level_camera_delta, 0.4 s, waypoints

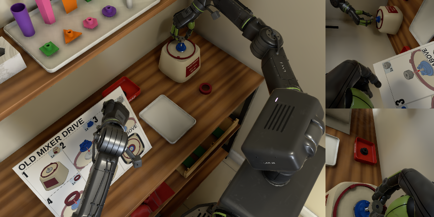R 95 957 983, -1 100 0, -95 -1 -31, 17, tips 15 30 124, 24 62 126, 7 61 125, -10 43 56, -22 42 51. L -162 849 515, -58 72 37, -53 0 -85, 30, tips 15 -15 124, 15 -78 126, 7 -43 74, -10 -40 66, -22 -39 60. Base. Camera 1144, 1 84 55, 100 -1 0

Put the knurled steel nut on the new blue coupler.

R499505498500500500485t501512497i499494498m499495498r500500500l500500501 L500500500500500500499t500500500i500500500m500500500r500500500l500500499 B500500500
